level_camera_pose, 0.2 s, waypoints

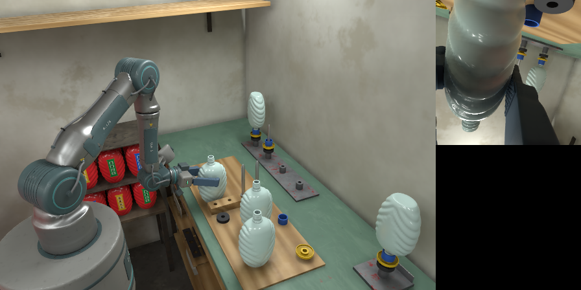R -75 737 1108, 82 25 51, -52 -4 85, 77. Base. Camera 867, -2 49 87, 100 5 0
R481684527582525551448496585077 B500500500

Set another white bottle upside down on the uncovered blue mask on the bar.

R482677527583524551448497586067 B500499500
